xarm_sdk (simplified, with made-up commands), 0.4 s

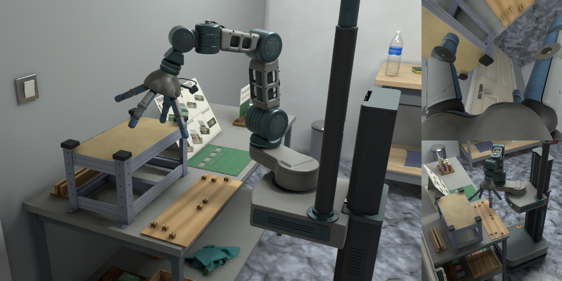R 468 236 356, 31 25 -92, -5 97 24, 160, tips 0 -93 157, 124 0 138, 0 93 158, -124 0 139. Base. Camera -208 1274 791, 38 -84 -38, -91 -42 1
arm.set_servo_cartesian([467.8, 235.8, 356.0, 165.3, 18.0, 178.3])
arm.set_gripper_position(850)
arm.move_thumb(0.0, -93.1, 157.3)
arm.move_index(124.0, 0.0, 138.2)
arm.move_middle(0.0, 93.1, 157.7)
arm.move_ring(-123.6, 0.0, 138.5)
base.move(0.0, 0.0, 0.0)

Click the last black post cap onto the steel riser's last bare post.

arm.set_servo_cartesian([466.2, 235.5, 356.5, 165.0, 18.2, 178.3])
arm.move_thumb(0.0, -93.2, 157.3)
arm.move_index(123.3, 0.0, 138.8)
arm.move_middle(0.0, 93.6, 157.6)
arm.move_ring(-123.2, 0.0, 138.7)
